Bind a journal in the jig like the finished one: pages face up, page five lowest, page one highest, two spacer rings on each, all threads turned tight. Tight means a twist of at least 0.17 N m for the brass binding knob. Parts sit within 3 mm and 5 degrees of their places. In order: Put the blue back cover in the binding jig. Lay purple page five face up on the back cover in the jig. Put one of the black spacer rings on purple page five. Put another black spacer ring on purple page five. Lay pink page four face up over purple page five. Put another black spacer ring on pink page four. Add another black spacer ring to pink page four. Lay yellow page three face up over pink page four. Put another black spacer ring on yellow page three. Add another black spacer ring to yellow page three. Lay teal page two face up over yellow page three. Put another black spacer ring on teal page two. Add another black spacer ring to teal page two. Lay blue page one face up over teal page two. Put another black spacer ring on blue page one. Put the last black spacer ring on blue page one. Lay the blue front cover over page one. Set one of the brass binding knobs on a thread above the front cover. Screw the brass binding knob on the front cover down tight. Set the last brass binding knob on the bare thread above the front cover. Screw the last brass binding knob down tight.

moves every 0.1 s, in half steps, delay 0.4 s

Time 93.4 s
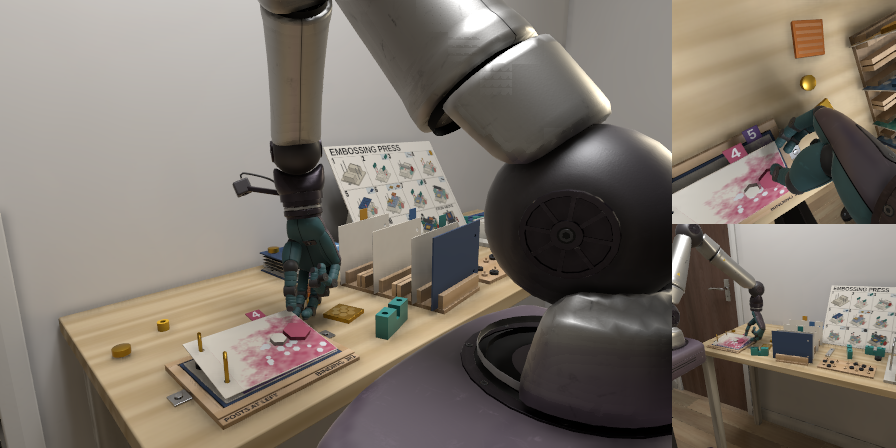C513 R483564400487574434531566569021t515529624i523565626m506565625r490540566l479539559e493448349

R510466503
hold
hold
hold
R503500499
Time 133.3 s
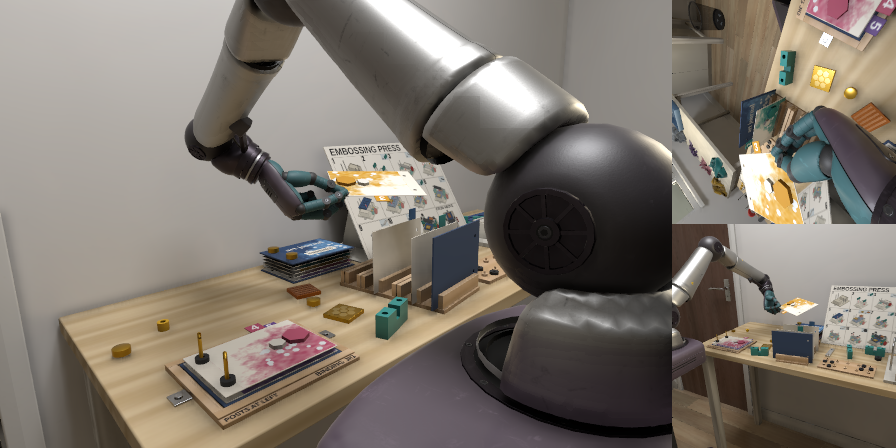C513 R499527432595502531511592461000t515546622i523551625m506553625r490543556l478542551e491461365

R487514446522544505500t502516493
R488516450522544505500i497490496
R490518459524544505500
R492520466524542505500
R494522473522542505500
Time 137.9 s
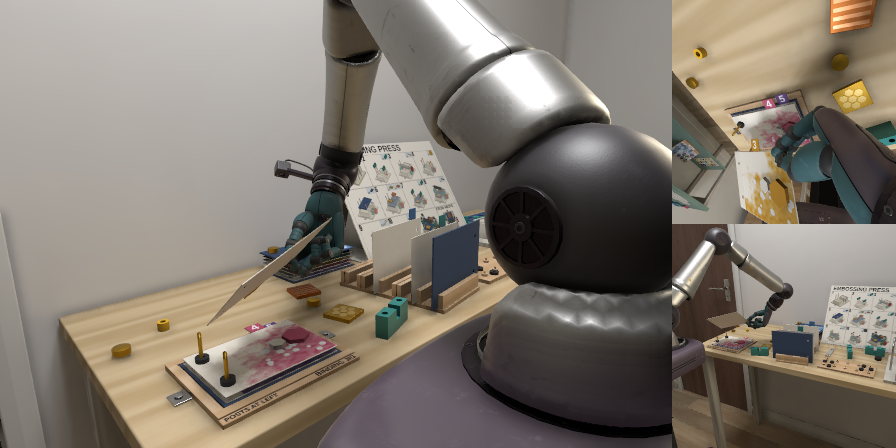C513 R480545400466515407499599517000t515546622i523551625m506553625r490543556l478542551e508456373

R500484500518502524500
R500494500518502524500t503518491m499493497
R498506499518504524500
R498514499518504522500t502516493
R498518499518504522500
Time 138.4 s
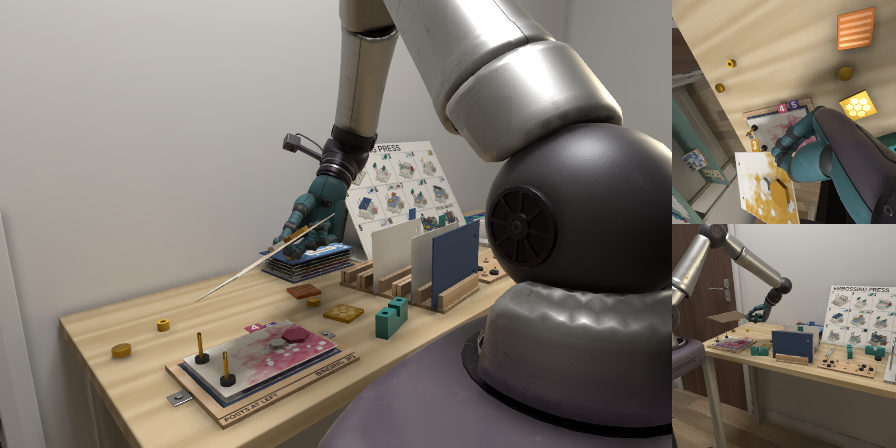C513 R479539401461520410483594528000t515546622i523551625m506553625r490543556l478542551e514450368

R498520499516504522500
R498522499516504522500
R498524499518504522500
R497526497518504522500
R498530499517502520500e505510516
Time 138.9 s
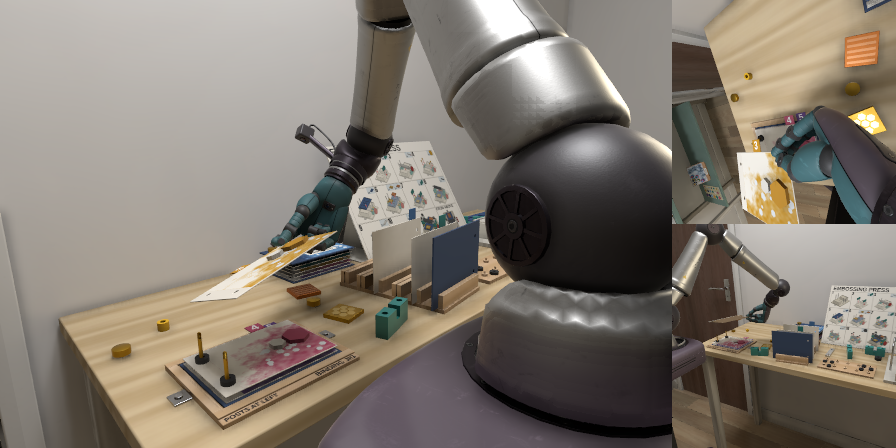C513 R478540401456525414468586541000t515546622i523551625m506553625r490543556l478542551e518448367

R499532497512502516500
R500526500507502511500
R501514498
hold
hold
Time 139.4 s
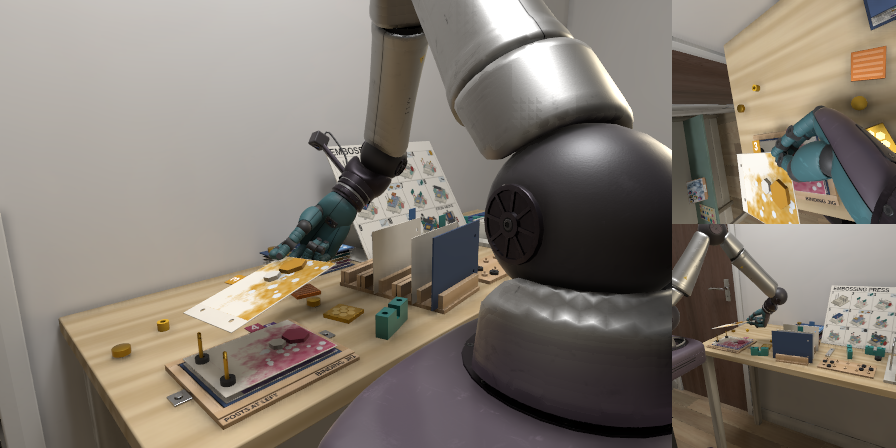C513 R477546402449527418457574552000t515546622i523551625m506553625r490543556l478542551e521448369

hold
hold
hold
R501498498
hold
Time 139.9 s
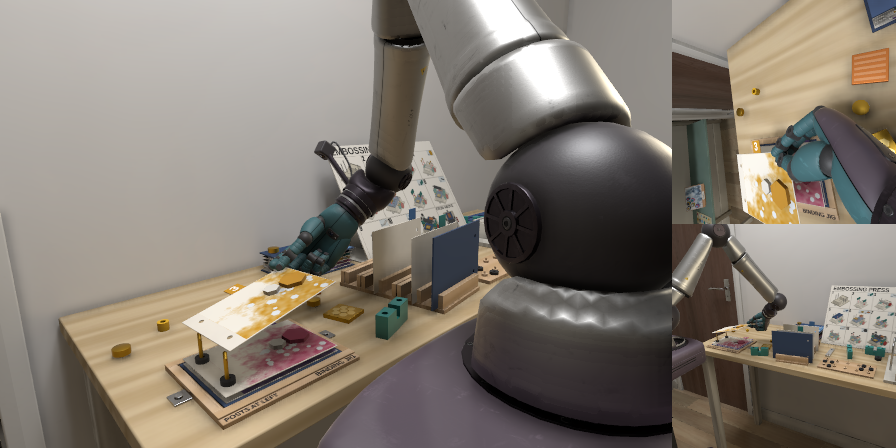C513 R477549402447527420454570554000t515546622i523551625m506553625r490543556l478542551e521450371

hold
R502506494503504503500
R504516493505508506500
R504522493
R504524495503506503500
R501522496503504499500
R499520496506502495500
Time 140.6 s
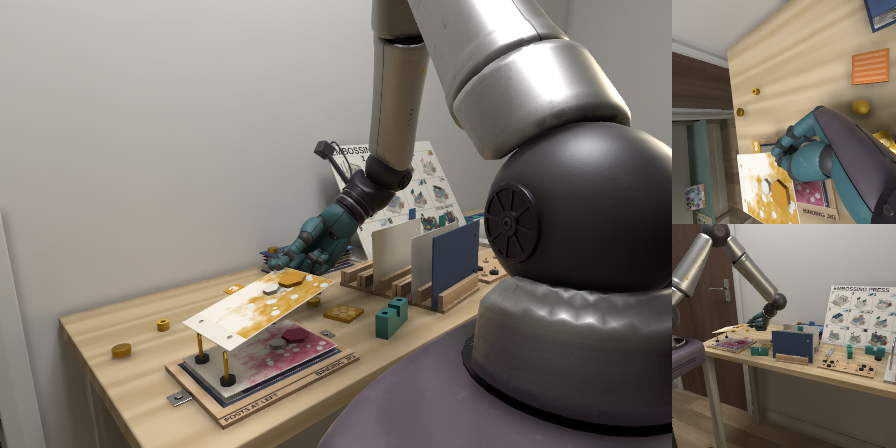C513 R477550402447528420454570555000t515546622i523551625m506553625r490543556l478542551e521450371

R497520495509500490500
R497518495510500488500
hold
R499506496504500495500
hold
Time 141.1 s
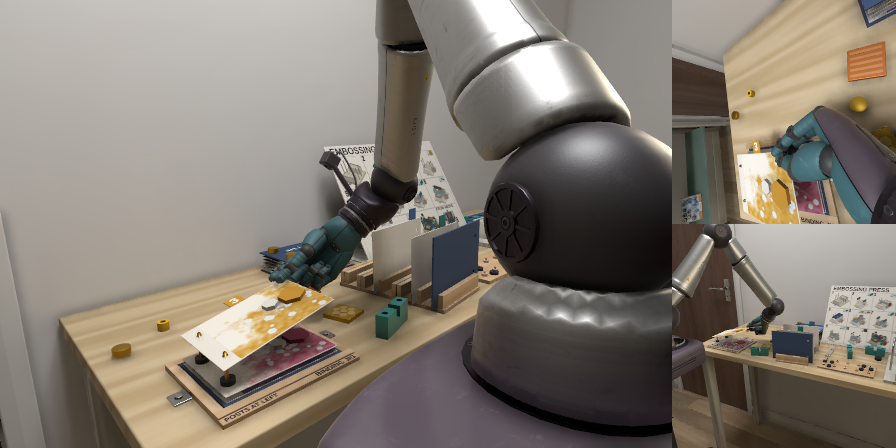C513 R477554401443529423455568558000t515546622i523551625m506553625r490543556l478542551e522451373

hold
R501498498
hold
R501502498503498499500
R500506500504496493500
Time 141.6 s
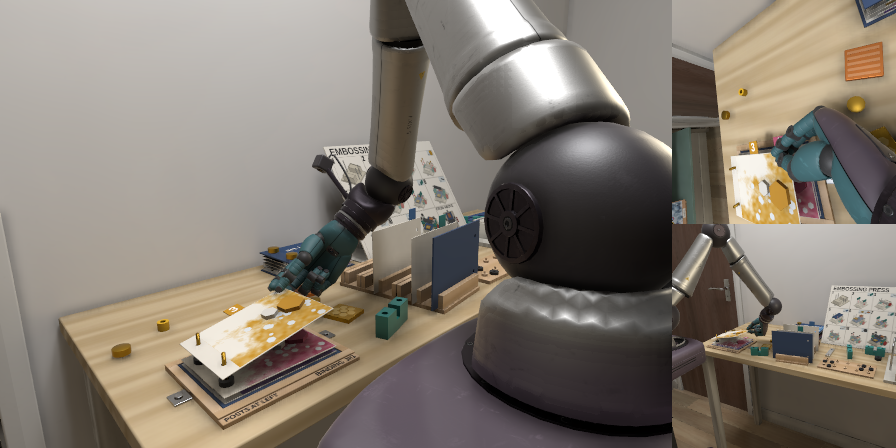C513 R476557400445536424459567561000t515547622i523551625m506553625r490543556l478542551e520450371

R498512499505496489500
R498514499507494485500
R498514499507494483500
R500514500509496484500
R500514500511498485500
R503516499513500485500m500492496
R503514499513500485500
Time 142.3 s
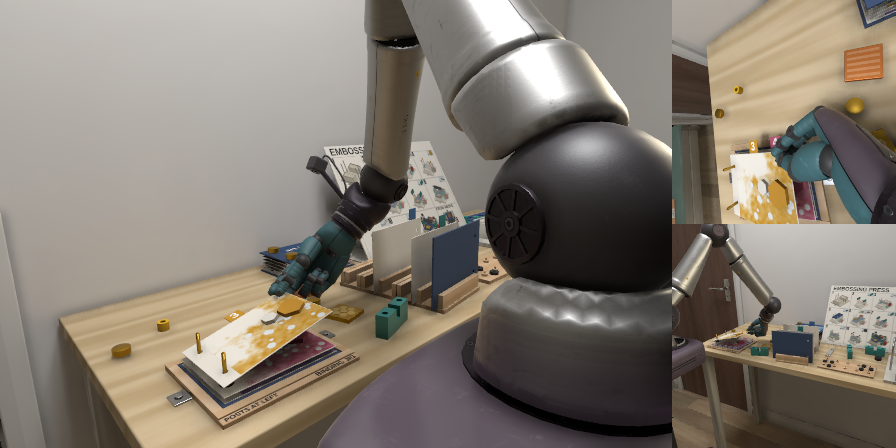C513 R476559400449540424461568562000t515547622i523551625m506553625r490543556l478542551e519450370

R503514499512500487500
R501510498509500490500
hold
Ri497489495
Rm499490495
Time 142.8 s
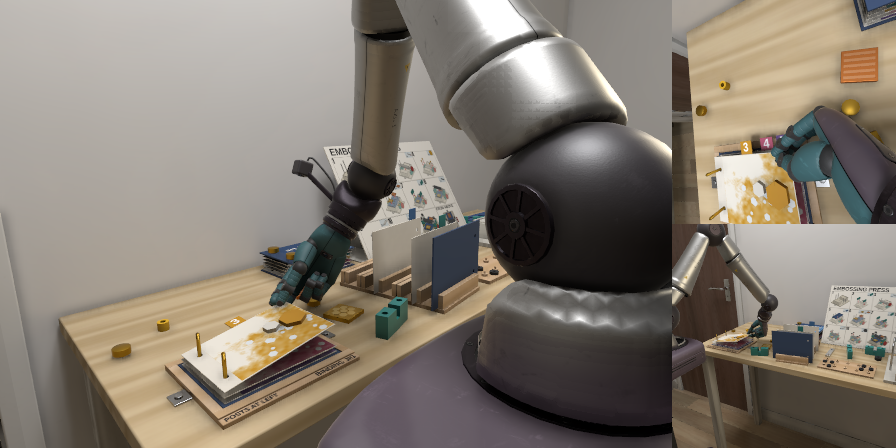C513 R477563401456552427467567567000t515547622i523551625m506554626r490543556l478542551e515449367

hold
Rm500490495
hold
Rt503512495i499492497m500492497
Rt501504499i500497499m499497499
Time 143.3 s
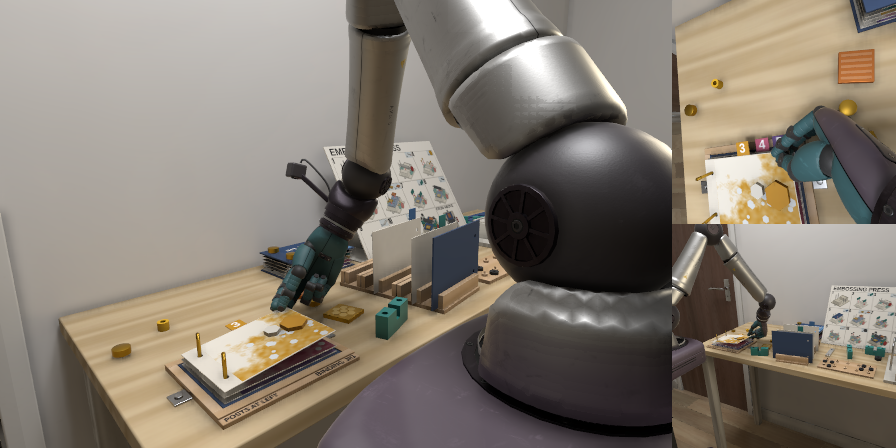C513 R477565401458556429470566569000t514547622i523550625m506555626r490543556l478542551e514448366

Rt500499500i499501500m499501500
Rt500497500i499503500m499503500
Rt500495500i500505500m500505499
Rt501489501i501511500m500508498r500498504l500499504
Rt501489502i501511500m501507498r500499503l500499503
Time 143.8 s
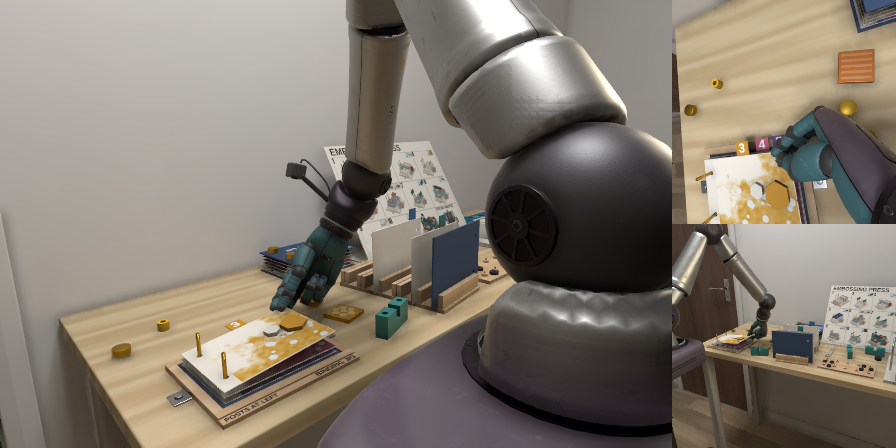C513 R477565401458556429470566569000t514546622i524551625m505555627r490543556l478542551e514448366

Rt501491501i500510500m501505498r500498506l501498506
Rt501495501i500507501r500500504
R502500501i500506501m502500499r500500504l500500503
R501500503m502498499r500500502l500500502
R502500513t500499500i501506501m501497499r500500502
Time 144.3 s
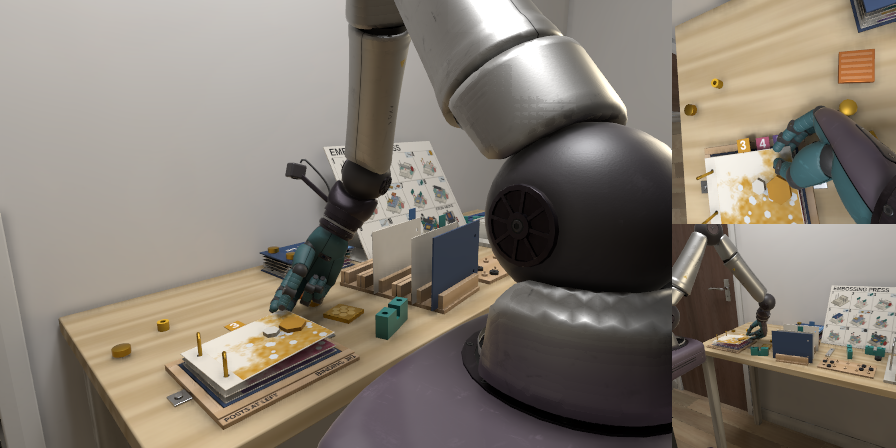C513 R477565401458556429470566569011t514536623i523560625m505566626r490542559l478541554e514448366

R504498522m501495499
R505486531i501506502m500494499r500499501
R504470533i500498501m499497501r500499501
R507442531i500496500m499499501
R506418529
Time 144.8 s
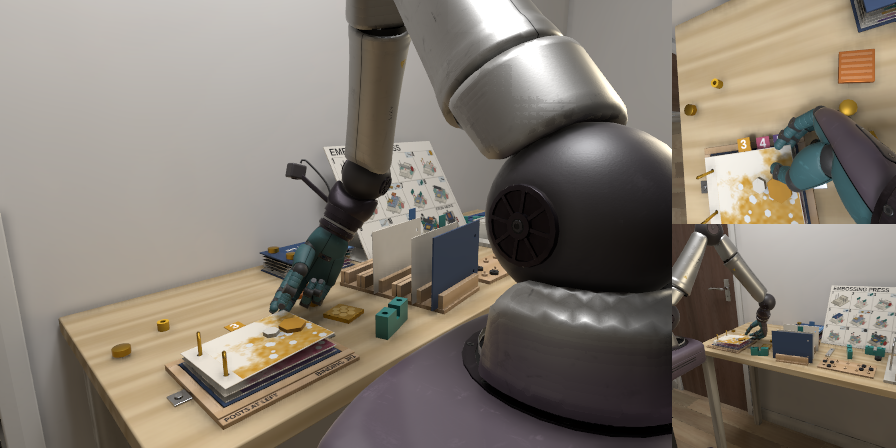C513 R477565401458556429470566569019t515531624i523562624m507568625r490541564l478539559e514448366

R507414523i500498499
R505426516
R505452510
hold
hold
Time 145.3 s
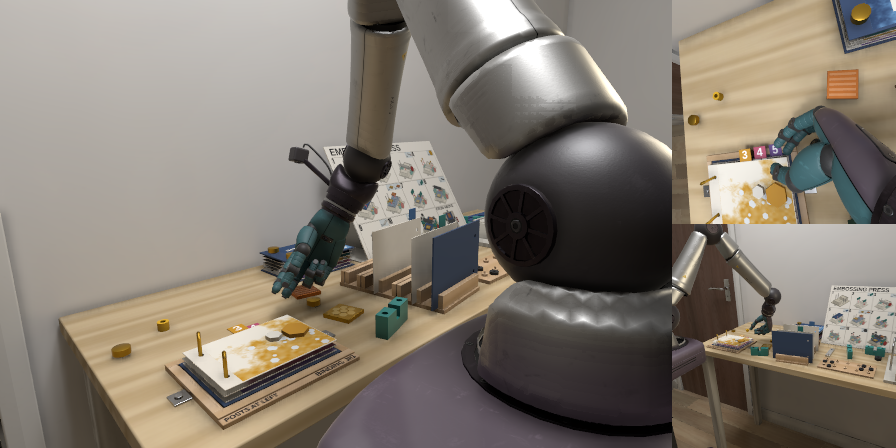C513 R477557408458556429470565570018t515530624i524564626m506563625r490540566l478539559e515447365

hold
hold
Rt500499500i499502501
Rt500490502i499513503m499493494
Rt500475502i496527502m499482476
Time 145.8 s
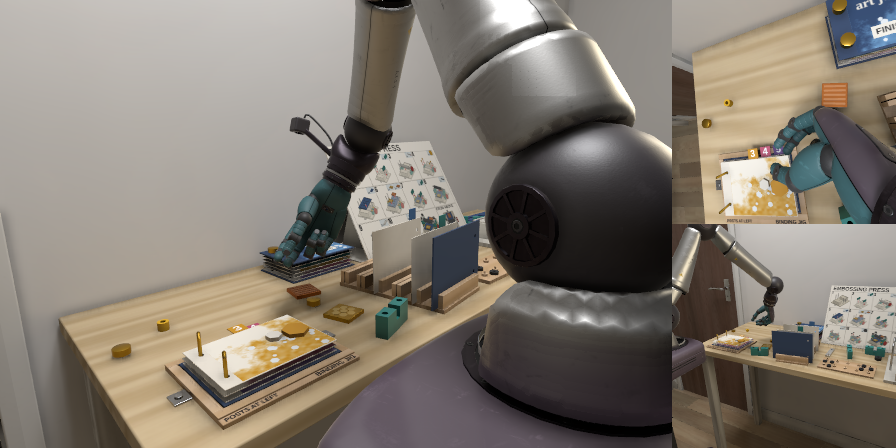C513 R478547410458556429470566569018t515530624i524563625m506563625r490540566l478539559e517444361

Rt500465500i496534499m499483462
Rt500469497i493528496m501492463
Rm501497478
hold
Rm500500495
hold
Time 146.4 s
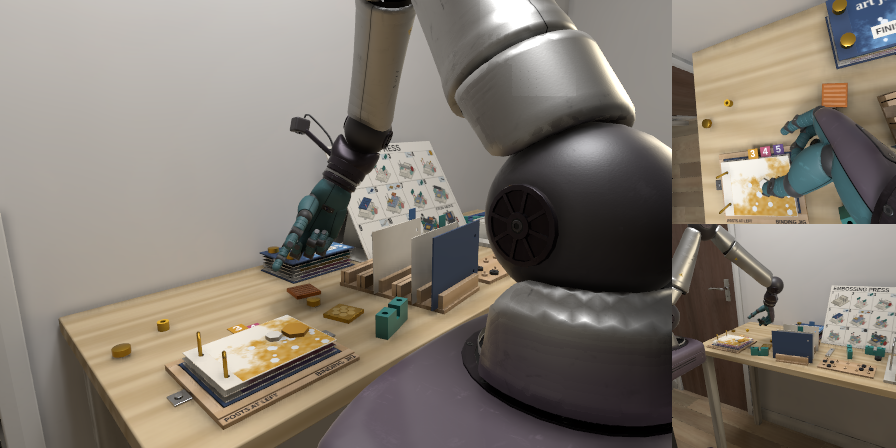C513 R478547410458556429470566569055t515500626i520597627m505544592r490540566l478539559e517444361

hold
R512484510504496499500t500515501i499484500
R526468525509492497500i499482499
R548452546518486495500t501512498i500485494
R568448563525480493500t500508493i501487484
R583446576530476492500t501511485i501489485e515500505
